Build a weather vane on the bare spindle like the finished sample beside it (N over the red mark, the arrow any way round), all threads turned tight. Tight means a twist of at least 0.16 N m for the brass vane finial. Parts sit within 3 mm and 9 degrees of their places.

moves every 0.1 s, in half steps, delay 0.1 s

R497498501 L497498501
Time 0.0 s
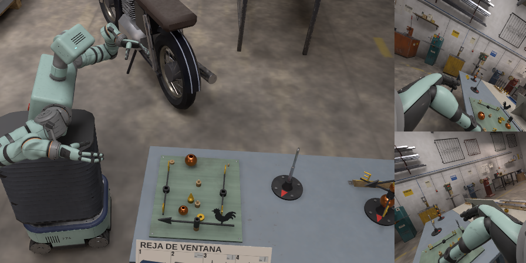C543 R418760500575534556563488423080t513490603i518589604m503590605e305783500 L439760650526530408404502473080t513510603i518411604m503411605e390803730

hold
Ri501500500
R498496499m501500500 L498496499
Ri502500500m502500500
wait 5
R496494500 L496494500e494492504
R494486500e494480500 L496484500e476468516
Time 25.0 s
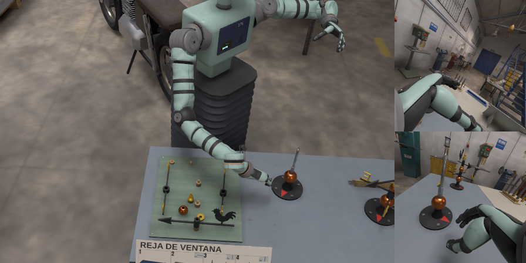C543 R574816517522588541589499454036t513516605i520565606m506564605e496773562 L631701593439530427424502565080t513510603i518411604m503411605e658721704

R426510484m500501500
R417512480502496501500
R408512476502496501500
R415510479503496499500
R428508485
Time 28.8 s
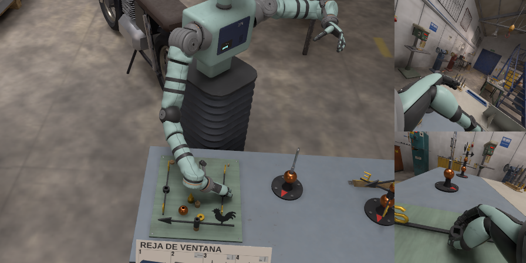C543 R539837517520587546591500460024t513520605i520557606m505558606e481776568 L631701592439530427424502565080t513510603i518411604m503411605e658721704

Rt501517495i499492497m500493497
hold
Ri499491498m500492497
hold
hold
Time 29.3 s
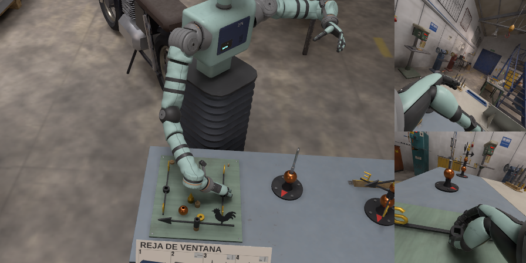C543 R539837518520587546591500460022t513522604i520556605m506557605e481776568 L631701592439530427424502565080t513510603i518411604m503411605e658721704

R499478502
R502454501
R508432501500504500500
R522416505500506500500
R542414509501510498500t503516496
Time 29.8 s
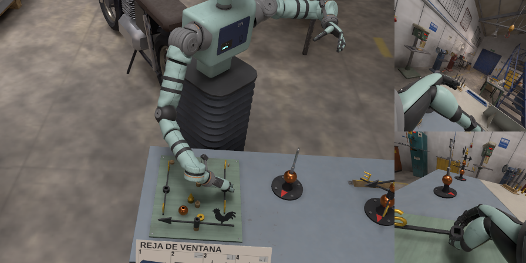C543 R541826517521587545591500458022t512522604i520555605m506557605e477775569 L631701592439530427424502565080t513510603i518411604m503411605e658721704

R560418512501514498500e503500497
R566420513503516499500
R569422512501516498500
R569422512500516500500
R568422514500516500500
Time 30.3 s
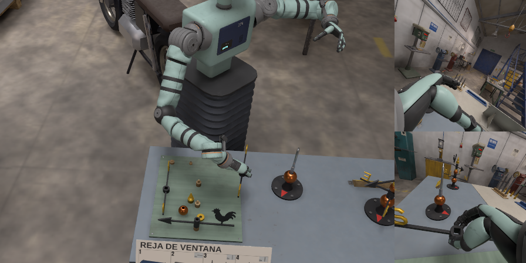C543 R558804520527587542584500446022t513522604i520556606m506557605e476774567 L631701592439530427424502565080t513510603i518411604m503411605e658721704

R566422513501516498500e535492480
R566420513501516498500e542490477
R569420512501516498500e546486474
R569422512501516498500
R566428513500516500500
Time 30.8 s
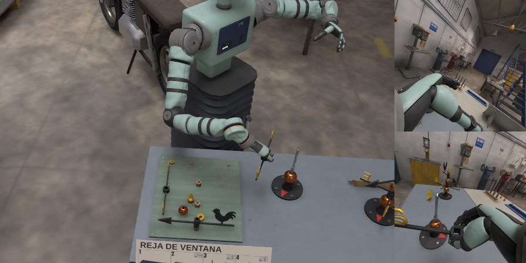C543 R578783523533587537574500433022t513522604i520556606m506557605e486771560 L631701592439530427424502565080t513510603i518411604m503411605e658721704

R564438512500514500500
R558458512499512497500
R552478511499510497500
R550492510500508500500
R550498510500506500500t503516495
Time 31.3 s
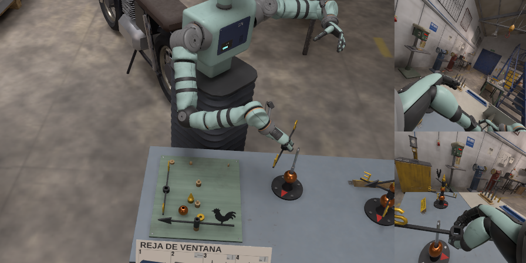C543 R595772525538587533566500425022t513522604i520556606m506557605e500766555 L631701593439530427424502565080t513510603i518411604m503411605e658721704

R544500510
R532500507
R518498503
R506496502
hold
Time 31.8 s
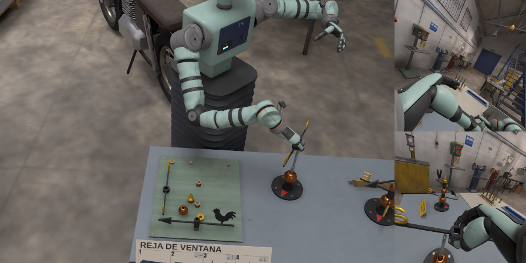C543 R605773527538587533565500424022t514522604i520556606m506557605e509765556 L631701593439530427424502565080t513510603i518411604m503411605e658721704

R497496501
hold
hold
R511502511498502499500
R524506521499504497500
R520506519499504497500
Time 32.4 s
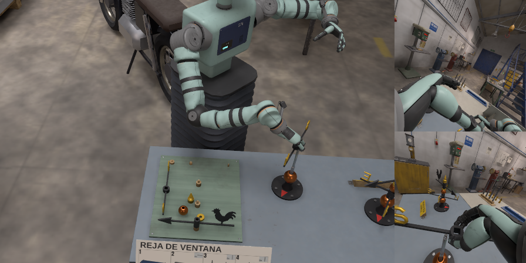C543 R606774528539587532564500423022t514522604i520556606m506557605e510765556 L631701593439530427424502565080t513510603i518411604m503411605e658721704

R510508513
R502510505
R499510502
R497514501
R497520501
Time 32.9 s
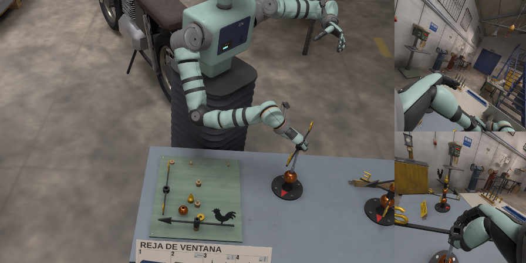C543 R610777530540586531563499422022t514522604i520556606m506557605e512767559 L631701593439530427424502565080t513510603i518411604m503411605e658721704

R497524501
R497530501
R497548501
R496566500
R497570501
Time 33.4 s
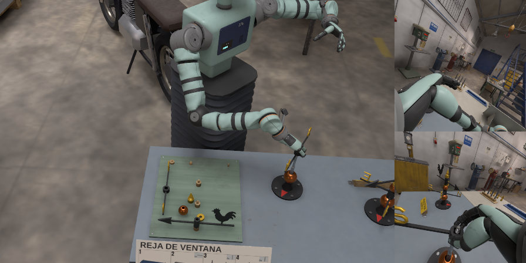C543 R610787530540586531563499422022t514522604i520556606m506557605e511770562 L631701593439530427424502565080t513510603i518411604m503411605e658721704

R497566501
R496548500
R497532501
R497522501
R497520501
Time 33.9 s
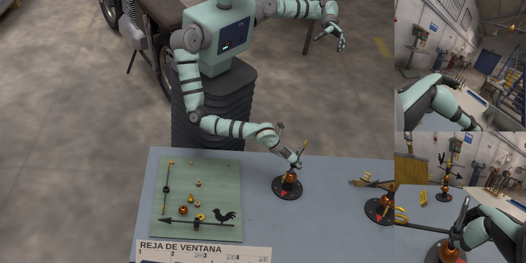C543 R609804530540586531563499422022t514522604i520556606m506557605e510774566 L631701593439530427424502565080t513510603i518411604m503411605e658721704

R497528501
R497536501
R497530501
R497518501
R497506501
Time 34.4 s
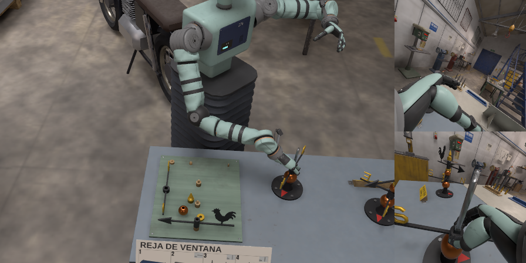C543 R609812530540586531563499422022t514522604i520556606m506557605e510775567 L631701593439530427424502565080t513510603i518411604m503411605e658721704

hold
hold
R497496501t501512497i499493498m499494499
Rt500504499i500498499m500498499
Rt500499500i500501500m500501500
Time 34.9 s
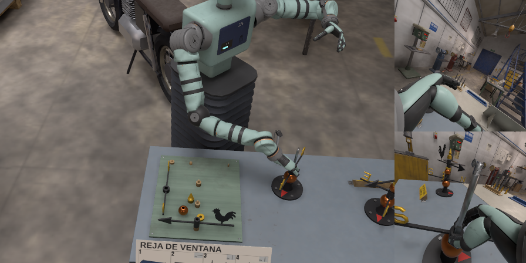C543 R609814530540586531563499422022t514522604i520556606m506557605e510775568 L631701593439530427424502565080t513510603i518411604m503411605e658721704

Rt500499500i500501500
Rt500499500i500502500m500502500
Rt500498500i500502500m500502500
Rt500497500i500503500m500504500
Rm500502500
Ri500503500
hold
R496494500t500498500i499503500m500501500
R489480495t500497500i499503500m500503500
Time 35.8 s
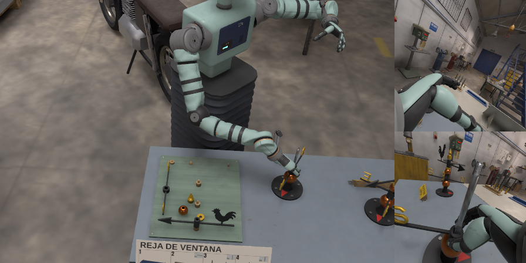C543 R609814530540586531563499422032t513517604i521562606m506562605e510775568 L631701593439530427424502565080t513510603i518411604m503411605e658721704

R479462487500502500500
R460446481500506500500
R441440481500510500500
R419464492500520500500e438520519
R402494502500532500500
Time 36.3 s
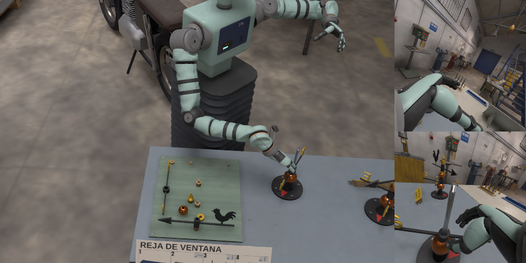C543 R601803527541587529559499419037t513514604i520565606m506565605e503775566 L631701593439530427424502565080t513510603i518411604m503411605e658721704

R397508507500538500500
R397510508502538501500
R397512508502536501500
R397512507500536500500
R397512507500538500500
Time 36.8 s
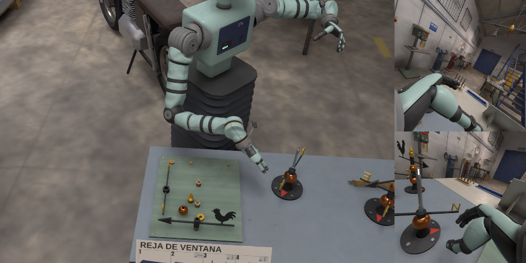C543 R573804527549586514529499404037t513514604i520565606m506565605e483784581 L631701593439530427424502565080t513510603i518411604m503411605e658721704

R395514508500538500500
R395516508499538502500
R397518508501538503500
R397518508502538501500
R395518508500538500500
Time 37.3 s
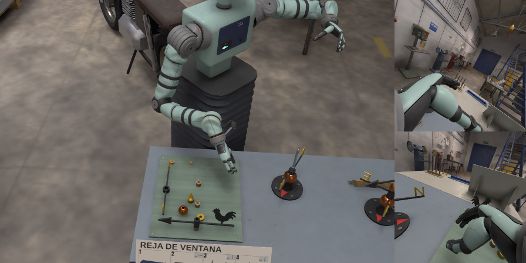C543 R545809529550586496494499400037t513514604i520565606m506565605e469786602 L631701593439530427424502565080t513510603i518411604m503411605e658721704

R396518506499538502500e473492569
R395518508499538502500e477490564
R395518508500538500500e479488561
R393520507500540500500e473484549
R393518507499540502500e469480541
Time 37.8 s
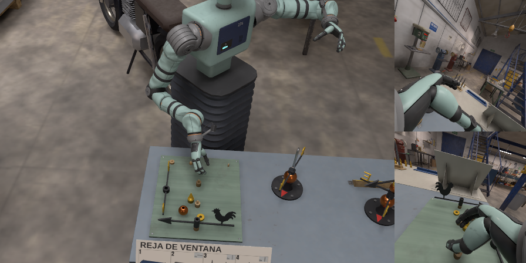C543 R516814530546586479459500409037t513514604i520565606m506565605e462784621 L631701593439530427424502565080t513510603i518411604m503411605e658721704

R392518509501538503500e477482538
R393520507502536501500e472478530
R396522506500536500500e478482526
R402524502499538502500e495492522
R416530499502536501500e493496506
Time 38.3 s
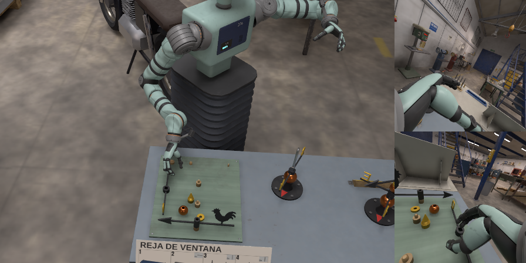C543 R487819531536586465430500429037t513514604i520565606m506565605e454778630 L631701593439530427424502565080t513510603i518411604m503411605e658721704

R448530493500526500500e500502494
R478526491499518502500e515510491
R494516493e516510494
R499506497500504500500
R498500499500502500500
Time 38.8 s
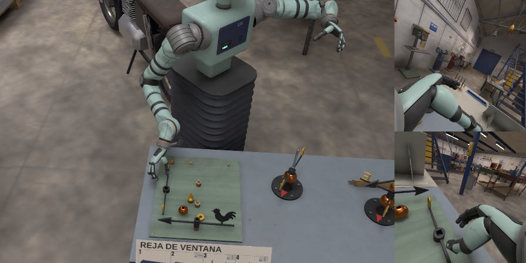C543 R474827529527586458416500446037t513514604i520565606m506565605e455779630 L631701593439530427424502565080t513510603i518411604m503411605e658721704

hold
hold
R510508487
R519522471
R520532469
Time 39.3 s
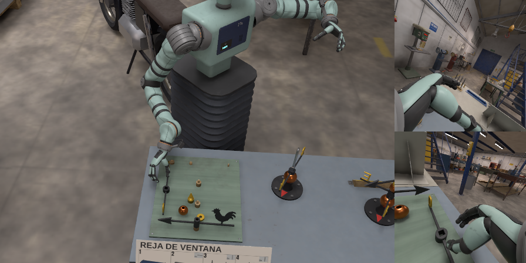C543 R475829527527586458416500446038t513514604i520565606m506565605e456780628 L631701593439530427424502565080t513510603i518411604m503411605e658721704

R518536473t500502500i500498500m500497500
R512528481t500505500i500497500m500498500
R507518490t500502500i500498500e503504482
R502508496m500499500
hold
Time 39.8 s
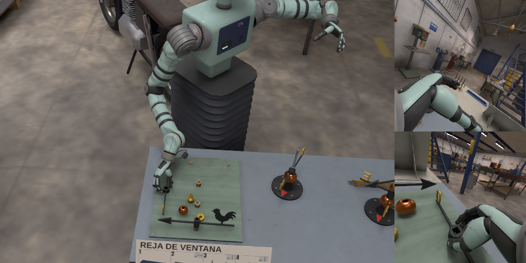C543 R479837521527587458416500446032t513517604i520562606m506563605e461783621 L631701592439530427424502565080t513510603i518411604m503411605e658721704

hold
Rt499502500i500496500m500497500
Rt500505500i500494500m500495500
Ri500494500m500495500
Rt500505500i500494500m500495500
Rt500502499i500497499m500499499
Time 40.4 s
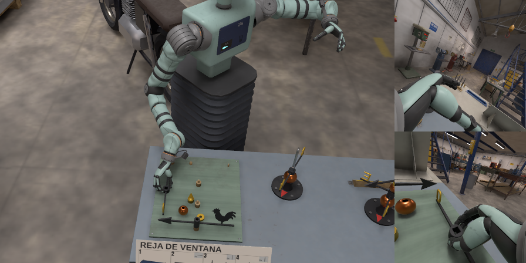C543 R479837521527587458416500446025t513520605i520558606m506558605e460783620 L631701593439530427424502565080t513510603i518411604m503411605e658721704

Rt500508498i500495498m499497498
Rt501515496i499493498m499494498
Rt501517496i499492498m499493498
Rm500493498
Ri499491498
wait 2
